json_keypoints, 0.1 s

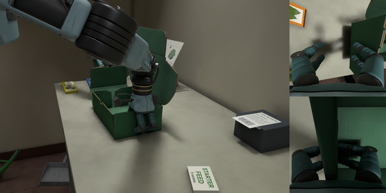R 444 -105 4, -5 -1 -100, -8 100 -1, 3, tips 19 -14 108, 19 5 107, -19 5 107, -19 -14 108. L 417 235 106, 22 -22 -95, 3 -97 23, 69, tips 19 43 129, 19 -43 129, -19 -43 129, -19 43 129. Base. Camera 193 -816 391, 33 88 -33, 94 -35 1
{"right": {"points": [450.5, -103.8, 124.1, 444.9, -116.4, 4.4, 443.0, -93.8, 4.2], "thumb": [18.6, -14.3, 107.6], "index": [18.6, 4.7, 107.5], "middle": [-18.6, 4.5, 107.4], "ring": [-18.6, -14.4, 108.1]}, "left": {"points": [390.0, 261.0, 220.5, 418.2, 191.3, 116.8, 415.3, 278.2, 96.1], "thumb": [18.6, 42.6, 128.9], "index": [18.6, -43.0, 129.1], "middle": [-18.6, -43.1, 129.3], "ring": [-18.6, 43.0, 129.3]}, "base": [0.0, 0.0, 0.000]}

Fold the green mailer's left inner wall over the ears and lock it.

{"right": {"points": [451.2, -104.0, 117.8, 443.6, -114.9, -1.8, 441.8, -95.0, -1.9], "thumb": [18.7, -2.3, 98.6], "index": [18.6, -10.0, 92.6], "middle": [-18.6, -10.1, 92.5], "ring": [-18.6, 3.7, 91.1]}, "left": {"points": [394.4, 211.9, 224.0, 422.5, 141.9, 120.6, 419.6, 228.7, 99.6], "index": [18.6, -42.8, 129.8], "middle": [-18.6, -43.5, 129.8], "ring": [-18.6, 42.7, 129.3]}}
